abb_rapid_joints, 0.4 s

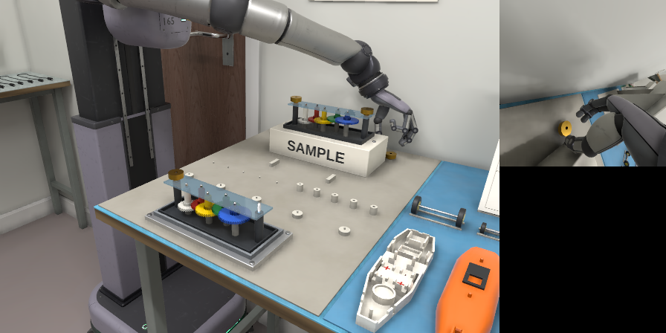R joints 79 -18 67 41 62 47 -128, 578 207 45, 6 -13 -99, 90 43 0, 33, tips 13 16 104, 20 62 105, 5 62 105, -9 34 55. Torso joints 791. Base. Camera 822 -649 342, -55 73 -40, 80 60 0
MoveAbsJ [79.0,-18.4,66.9,40.6,61.7,46.8,-128.2], vmax, fine, tool0;
g_MoveTo 32.8;
Set_thumb [12.9,16.5,104.1];
Set_index [19.7,61.6,105.2];
Set_middle [5.3,62.2,104.9];
Set_ring [-8.6,33.6,55.4];
Set_torso [790.7];
Set_base [0.0,0.0,0.0];

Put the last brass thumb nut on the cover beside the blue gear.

MoveAbsJ [71.3,-18.3,80.3,36.5,48.6,49.3,-133.6], vmax, fine, tool0;
g_MoveTo 33.0;
Set_thumb [13.1,16.3,104.1];
Set_index [20.2,61.3,104.8];
Set_ring [-8.6,33.6,55.5];
Set_base [-0.2,0.0,0.0];
